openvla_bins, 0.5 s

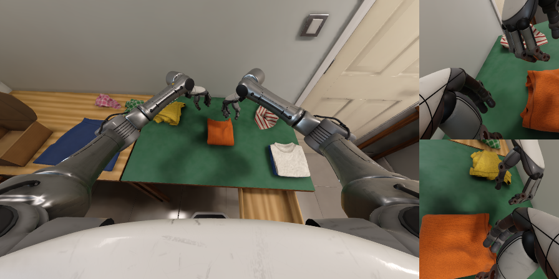R 120 -129 772, 15 72 67, -77 -34 54, 40, tips 14 22 134, 25 79 135, 7 79 135, -11 80 131. L -37 -200 836, 11 60 79, -81 52 -28, 41, tips 14 -22 134, 25 -80 136, 6 -79 135, -11 -79 132. Base. Head 0 56. Camera 1497, 0 -55 -83

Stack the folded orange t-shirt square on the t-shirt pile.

102 164 103 135 99 72 100 128 128 128 128 128 128 128 128 128 128 128 128 125 143 117 148 169 168 101 128 128 128 128 128 128 128 128 128 128 128 128 128 128 128 128 128
